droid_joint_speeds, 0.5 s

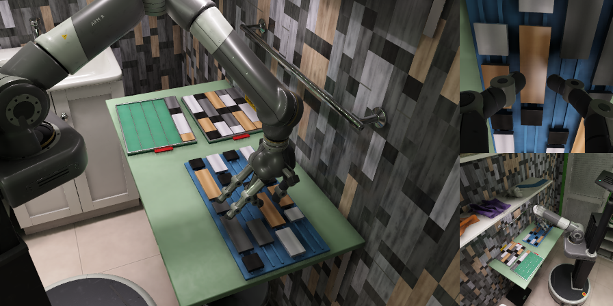R joints 2 61 -57 99 42 66 102, 481 -378 64, 0 0 -100, -92 39 0, 26, tips 0 -26 176, 30 124 157, 0 23 178, -30 125 157. Torso joints 824. Base. Camera -162 -827 818, 58 53 -62, 70 -72 3

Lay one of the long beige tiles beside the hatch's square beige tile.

[0.03, 0.06, 0.06, -0.02, 0.08, -0.06, -0.03, 0.89, 0.000, 0.009, 0.000, 0.000, 0.000, 0.000, 0.000, -0.010, 0.000, 0.000, 0.000, 0.000, 0.000, 0.000, 0.000, 0.000]
